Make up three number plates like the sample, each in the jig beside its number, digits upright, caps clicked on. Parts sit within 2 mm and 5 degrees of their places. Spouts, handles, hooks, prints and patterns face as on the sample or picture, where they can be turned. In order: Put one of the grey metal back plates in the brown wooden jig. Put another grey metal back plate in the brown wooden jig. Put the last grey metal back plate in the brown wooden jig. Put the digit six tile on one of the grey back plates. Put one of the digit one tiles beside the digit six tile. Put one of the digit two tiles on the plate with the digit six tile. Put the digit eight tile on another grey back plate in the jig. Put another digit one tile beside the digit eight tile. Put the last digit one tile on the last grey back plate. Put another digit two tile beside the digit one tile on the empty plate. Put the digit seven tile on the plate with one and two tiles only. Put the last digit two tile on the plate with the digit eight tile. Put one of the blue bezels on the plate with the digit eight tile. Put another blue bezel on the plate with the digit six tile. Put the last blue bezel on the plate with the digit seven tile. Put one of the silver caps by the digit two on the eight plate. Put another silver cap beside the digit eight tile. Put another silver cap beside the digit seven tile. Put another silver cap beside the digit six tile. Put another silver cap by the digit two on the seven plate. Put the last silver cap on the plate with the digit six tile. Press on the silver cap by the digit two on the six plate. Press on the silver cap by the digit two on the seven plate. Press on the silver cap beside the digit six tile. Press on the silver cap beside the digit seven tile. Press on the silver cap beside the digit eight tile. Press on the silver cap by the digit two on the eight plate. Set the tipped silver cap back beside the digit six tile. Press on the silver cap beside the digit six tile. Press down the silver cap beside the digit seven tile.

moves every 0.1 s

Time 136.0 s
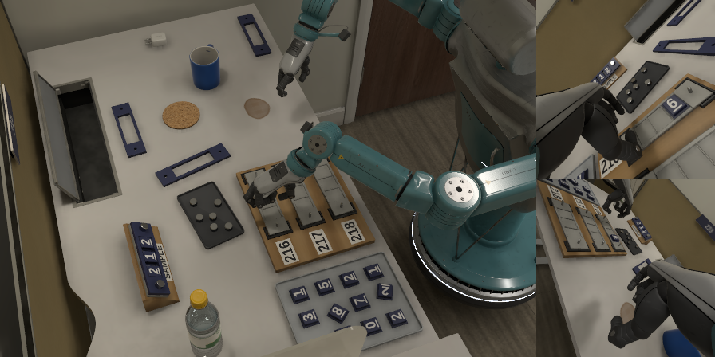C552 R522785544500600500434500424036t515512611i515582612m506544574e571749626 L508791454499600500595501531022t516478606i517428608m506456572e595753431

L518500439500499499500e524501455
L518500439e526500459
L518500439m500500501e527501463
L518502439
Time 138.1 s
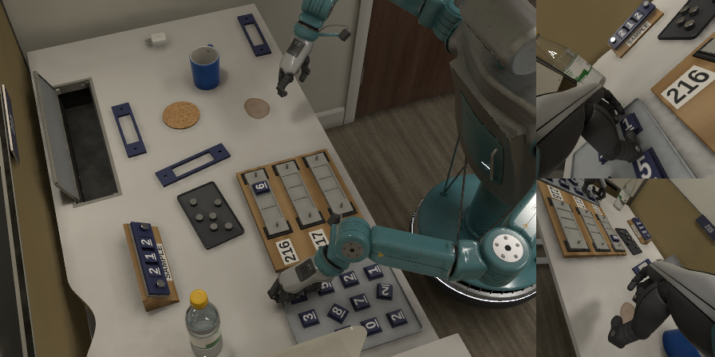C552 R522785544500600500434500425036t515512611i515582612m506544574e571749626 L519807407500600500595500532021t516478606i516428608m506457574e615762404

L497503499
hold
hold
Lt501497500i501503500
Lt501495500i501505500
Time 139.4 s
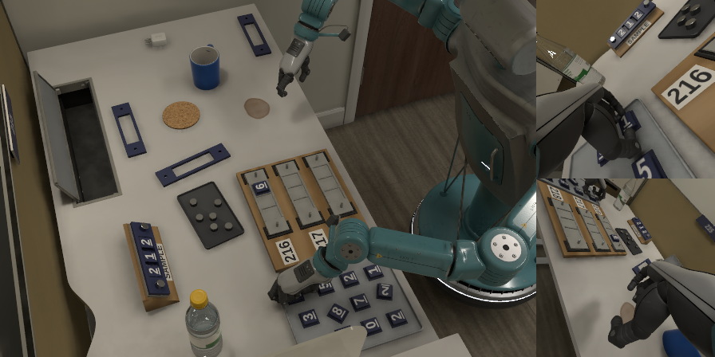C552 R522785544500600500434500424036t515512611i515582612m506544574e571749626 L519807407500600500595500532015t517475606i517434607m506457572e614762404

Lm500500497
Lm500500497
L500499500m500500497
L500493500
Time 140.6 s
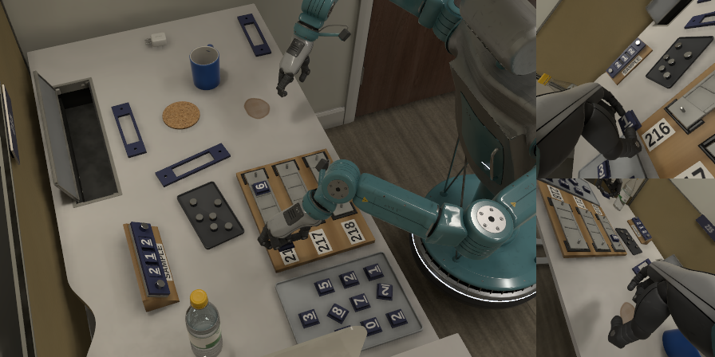C552 R522785544500600500434500425036t515512611i515582612m506544574e571749626 L513788431500600500595500532015t518474607i517434608m506456563e604752415

L485501560
L485502560
L486505558
L488516549
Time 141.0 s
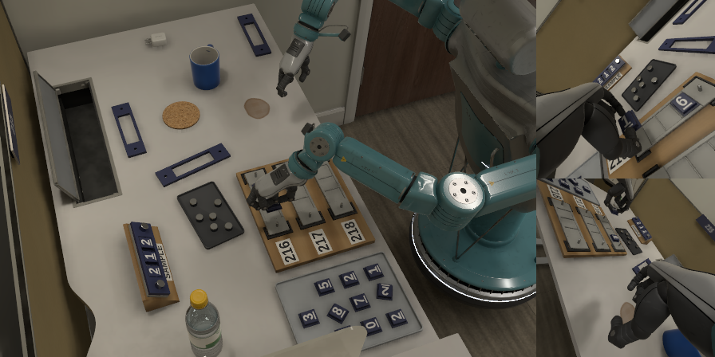C552 R522785544500600501434500425036t515512611i515582612m506544574e571749626 L507789457500600500595500532015t518474607i517434608m506456563e595752431

L491527537
L495529521
L498523507e498508504
L500512500
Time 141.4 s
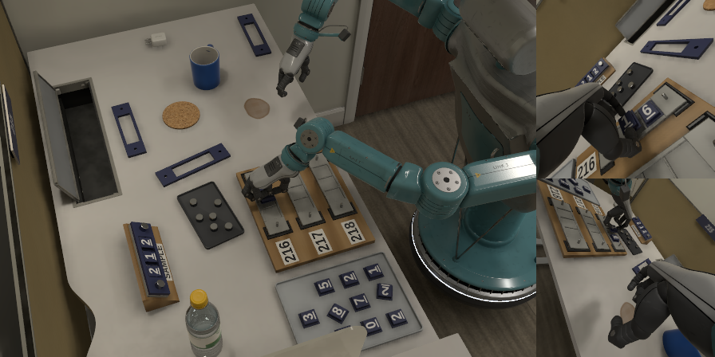C552 R522785544500600500434500424036t515512611i515582612m506544574e570749626 L504800467500600500595500532015t518474607i517434608m506456563e592756439

hold
L500500500
hold
hold
L500502500500501500500
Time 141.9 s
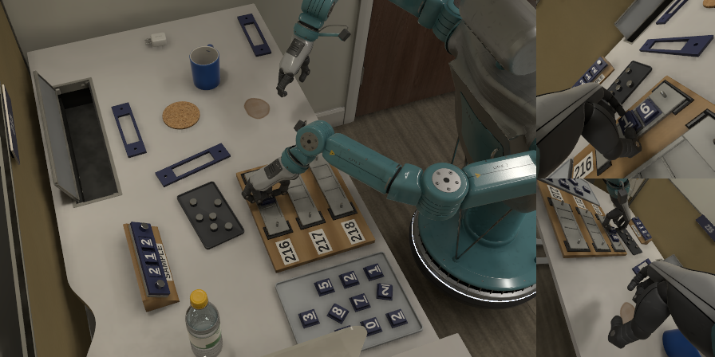C552 R522785544500600500434500424036t515512611i515582612m506544574e570749626 L504801467500600500595500532015t518474607i517434608m506456563e592756439

L500504500500502500500
L500505500
L500505500500501500500t499494497m500499499
L500504500
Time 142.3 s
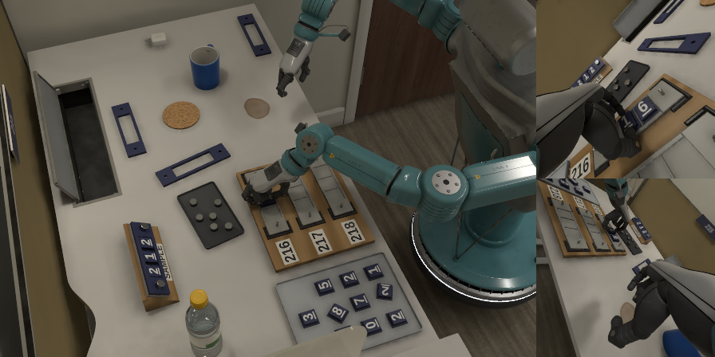C552 R522785544500600500434500425036t515512611i515582612m506544574e570749626 L504802467500600500595500530015t518474607i517433608m506455563e592758439

L500503500
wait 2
L500501500t500497499i501504499
Lt500500501i500501500
Lt500501500i500499500
L500500500t500502500i500498500
Lt500503500i500497500
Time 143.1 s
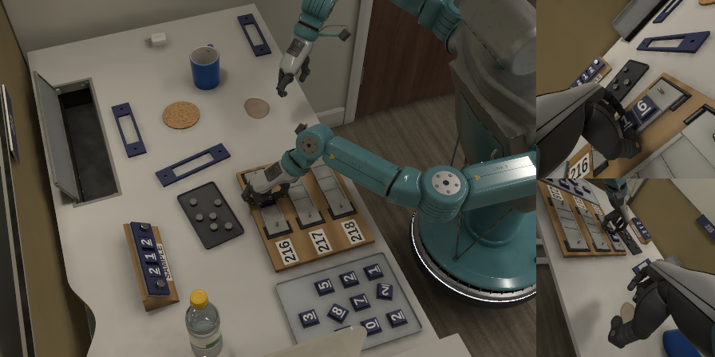C552 R522785544500600500434500424036t515512611i515582612m506544574e570749626 L504803467500600500595500530017t517475607i517432608m506455562e592758438

L500497500t500504501i500497500
L500491500t499504500i499496500m500500501
L502484498t499502500m500501505
L510476489m500502507
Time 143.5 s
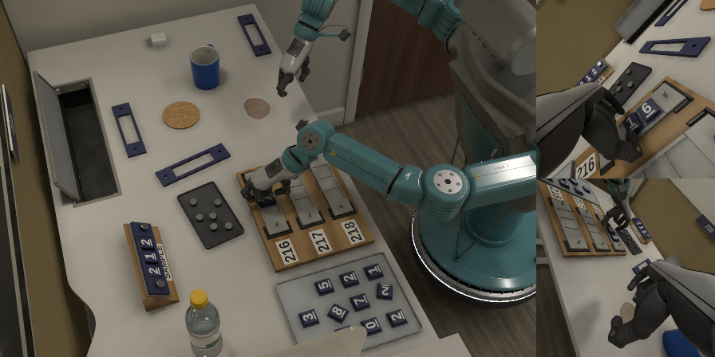C552 R522785544500600500434500424036t515512611i515582612m506544574e570749626 L505798466500600500595500530023t517479607i516428608m506455565e592756438

L519473478m500502507
L529480466m500501507
L537491458m500500505e528496448
L541498454
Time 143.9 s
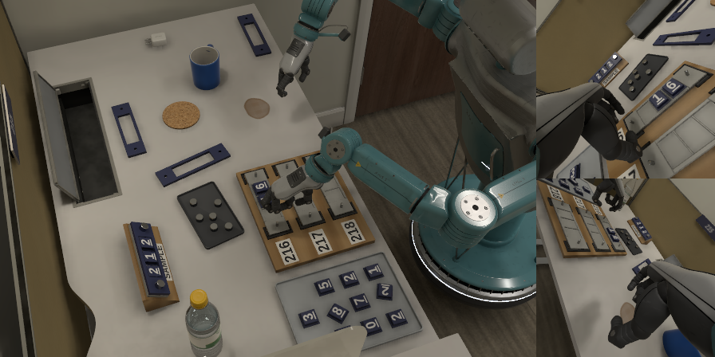C552 R522785544500600500434500424036t515512611i515582612m506544574e571749626 L516791454499600500595501530022t516479607i516427608m506457573e601753420

L541500454
L541501454500499499500
L541501454
L541502454e545501465
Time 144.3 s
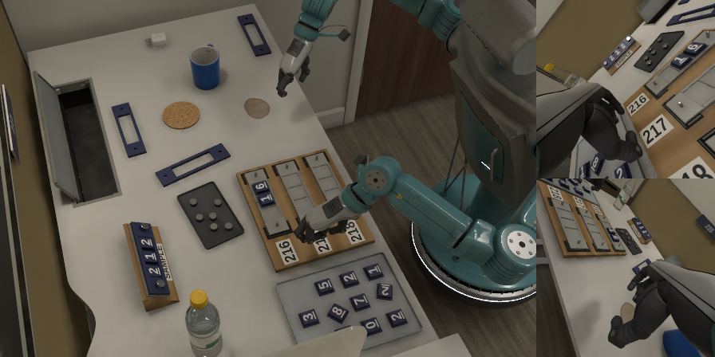C552 R522785544500600500434500424036t515512611i515582612m506544574e571749626 L536791432499600500595501531022t516479607i516427608m506457574e618755401

L539507456e547502469
L533517462e541507477
L525526472e534511484
L514526484
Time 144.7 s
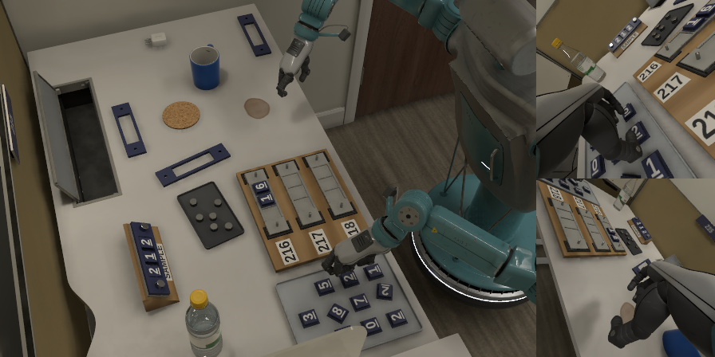C552 R522785544500600500434500424036t515512611i515582612m506544574e571749626 L549799417500600500595500531022t516479607i516427608m506457574e636758391

L505521494
L500512499
L500504501
hold
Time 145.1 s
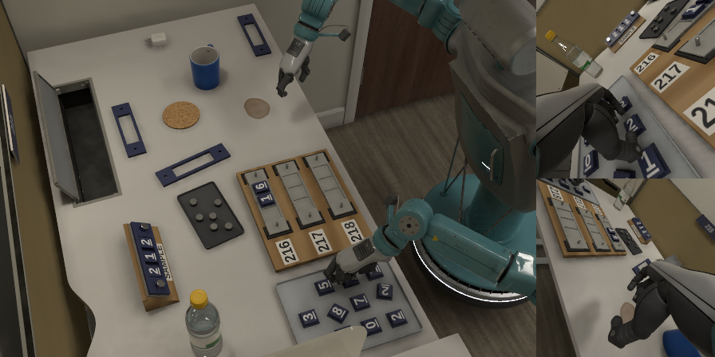C552 R522785544500600500434500425036t515512611i515582612m506544574e570749626 L549803417500600500595500531022t516479607i516427608m506457574e637760390

L500500500
L498500499500500499500
L492499498501500495500
L485497496503500491500
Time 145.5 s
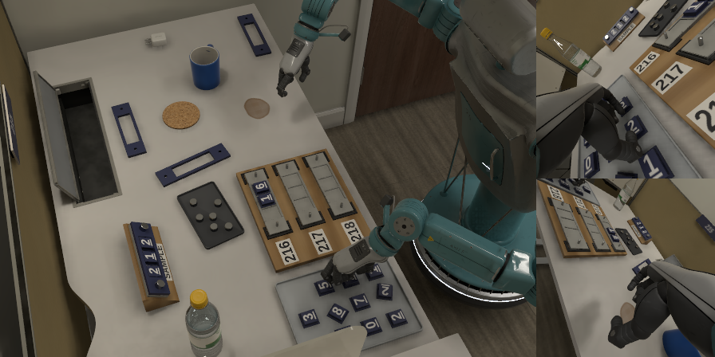C552 R522785544500600500434500424036t515512611i515582612m506544574e570749626 L547803416505600501595495531022t516479607i516427608m506457574e635760391

L480498494504500489500
L480501494504500488500
L487505497502500492500
L494506499
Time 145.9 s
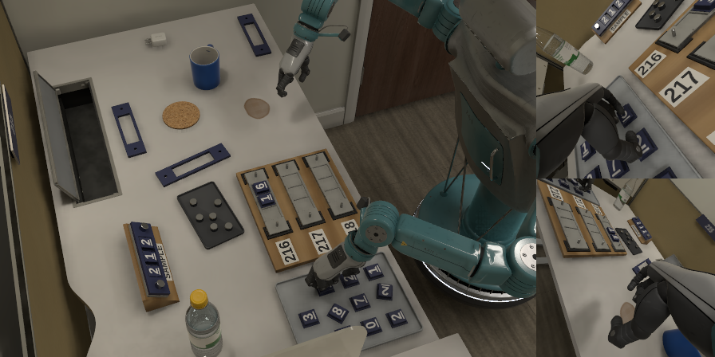C552 R522785544500600501434500425036t515512611i515582612m506544574e570749626 L541804415519598506593481530022t516479607i516427608m506457574e624758396

L495505499
L491502499
L489501500
L489501500i500499500
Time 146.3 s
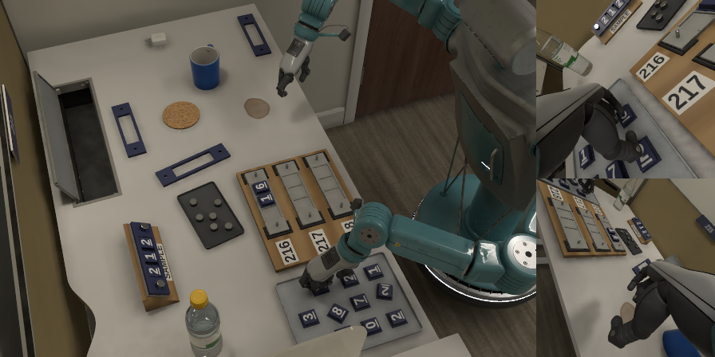C552 R522785544500600500434500425036t515512611i515582612m506544574e571749626 L537804414518598506593481530022t516479607i517428608m506457574e622759398

L493499499
L498496500
L503490500500500501500
L509488501499500503500
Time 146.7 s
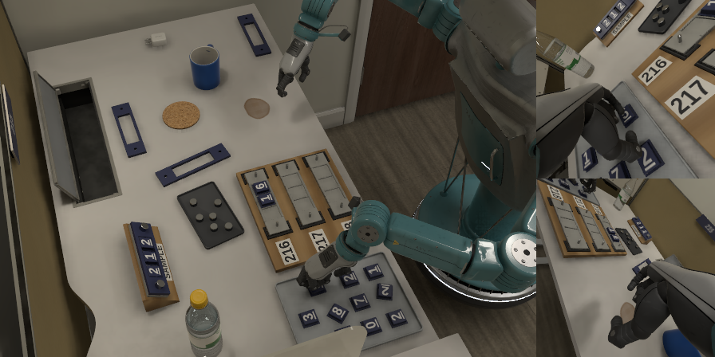C552 R522785544500600500434500424036t515512611i515582612m506544574e570749626 L537802414517598505594482530022t516479607i517427608m506457574e621758399

L520495503497500508500e526498483
L530503506496500511500e538502478
L530507506497500511500
L522506505498500508500
